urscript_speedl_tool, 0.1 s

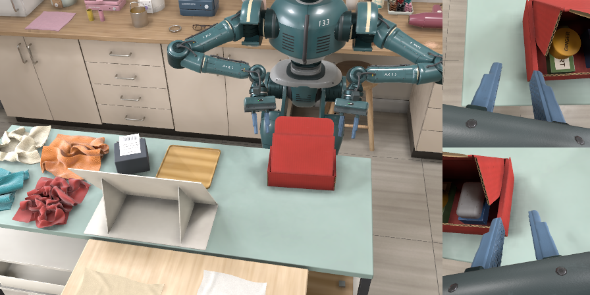R 76 1141 1377, 3 68 -73, -99 -6 -10, 30. L 373 1138 1328, -19 78 -60, -92 7 39, 35. Base. Camera 1273, -4 66 75, 100 6 0

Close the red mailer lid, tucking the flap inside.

speedl(in_tool([0.077, 0.108, 0.075, 0.77, -0.54, -0.96]), a=5) # right
rq_move(255) # right
speedl(in_tool([0.073, 0.038, -0.073, -0.29, -0.03, 1.21]), a=5) # left
rq_move(186) # left
set_base([0.000, 0.000, 0.00])
